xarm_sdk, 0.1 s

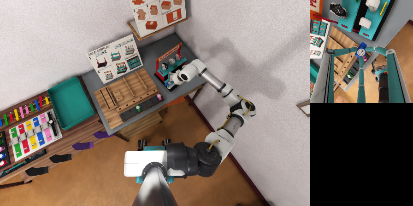R 570 -131 191, 29 26 -92, -80 -45 -38, 29, tips 0 -21 198, 18 11 199, -18 11 199. Base. Camera 35 -9 1155, 36 0 -93, -2 -100 0
arm.set_servo_cartesian([570.3, -130.8, 190.8, -157.4, 4.3, -58.8])
arm.set_gripper_position(143)
arm.move_thumb(0.0, -21.3, 198.5)
arm.move_index(18.2, 10.6, 198.5)
arm.move_middle(-17.9, 10.7, 198.6)
base.move(0.0, 0.0, 0.0)

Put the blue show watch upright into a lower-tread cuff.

arm.set_servo_cartesian([596.3, -171.5, 188.7, -155.6, 14.7, -78.4])
arm.set_gripper_position(72)
arm.move_thumb(0.0, -12.3, 195.5)
arm.move_index(7.0, 3.5, 194.4)
arm.move_middle(-7.7, 2.5, 194.6)
base.move(-0.1, 0.1, 0.0)
